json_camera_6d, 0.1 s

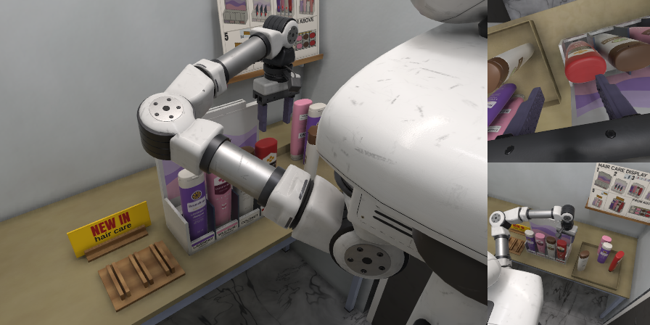R 80 -104 894, 0 83 56, -82 32 -47, 68. Base. Camera 701, 0 -82 -57
{"arm": {"position": [0.080, -0.104, 0.894], "rotation": [0.567, 0.463, -0.682, -0.824, 0.317, -0.470], "gripper": 0.068}, "base": [0.000, 0.000, 0.000]}

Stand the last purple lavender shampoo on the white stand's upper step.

{"arm": {"position": [0.089, -0.111, 0.904], "rotation": [0.566, 0.462, -0.683, -0.824, 0.317, -0.469], "gripper": 0.068}, "base": [0.000, 0.000, 0.000]}
